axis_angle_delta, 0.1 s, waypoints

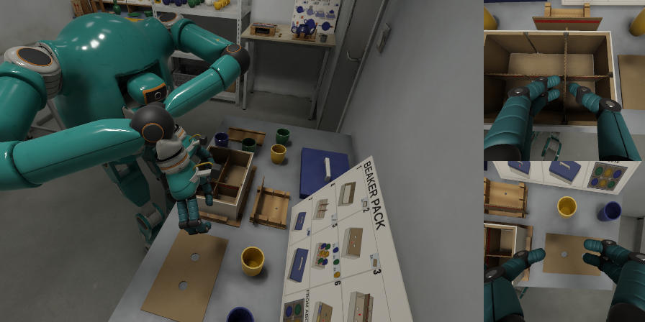R 560 -217 184, 37 9 -92, 47 -88 10, 53, tips 0 -36 133, 12 35 134, -12 35 134. L 421 -51 97, 52 21 -83, 32 -95 -4, 12, tips 0 15 146, 12 -14 147, -12 -14 147. Base. Camera 792 -452 645, -39 63 -67, 83 55 3

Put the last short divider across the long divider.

right position: 0.0 0.0 -0.1; rotation: 0.67 0.24 -0.70 0.3; gripper: 5.3; thumb: 0.0 0.0 -0.2; index: 0.0 -0.1 -0.1
left position: 0.2 0.4 1.1; rotation: 0.02 0.36 -0.93 4.5; thumb: 0.0 0.0 0.0; index: 0.0 0.0 0.0; middle: 0.0 0.0 0.0
base: 0.0 0.0 0.0
